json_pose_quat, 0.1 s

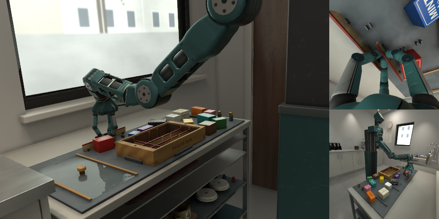R 638 -30 38, 1 0 -100, -50 86 0, 12, tips 0 -15 152, 11 7 153, -13 7 153. Base. Camera -240 656 381, 63 -75 -22, -77 -63 -6
{"arm": {"position": [0.638, -0.030, 0.038], "rotation": [0.003, -0.260, 0.966, 0.001], "gripper": 0.012, "thumb": [0.000, -0.015, 0.152], "index": [0.011, 0.007, 0.153], "middle": [-0.013, 0.007, 0.153]}, "base": [0.000, 0.000, 0.000]}

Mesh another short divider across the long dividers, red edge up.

{"arm": {"gripper": 0.004, "thumb": [0.000, -0.011, 0.153], "index": [0.008, 0.004, 0.153], "middle": [-0.008, 0.004, 0.153]}}
